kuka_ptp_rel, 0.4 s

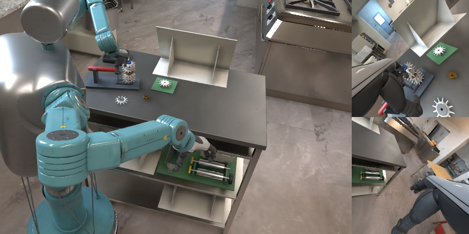R joints 40 119 -39 128 90 -38 28, 386 -442 197, 0 0 -100, 100 0 0, 96, tips 15 -12 123, 21 106 124, 4 106 125. L joints 121 38 -113 140 74 -102 148, 385 204 152, 2 -2 -100, -66 -75 0, 34, tips 15 -13 110, 15 -81 110, 6 -44 74. Torso joints 296. Base. Camera 2 -919 904, 40 64 -66, 88 -46 9

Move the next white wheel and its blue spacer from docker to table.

R: PTP_REL {A1 0.02, A2 -0.01, A3 -0.01, A4 -0.06, A5 0.08, A6 -0.01, A7 -0.09}
L: PTP_REL {A1 5.75, A2 12.77, A3 0.72, A4 -6.46, A5 -1.25, A6 2.00, A7 -20.25}
L: GRIP(34.3)
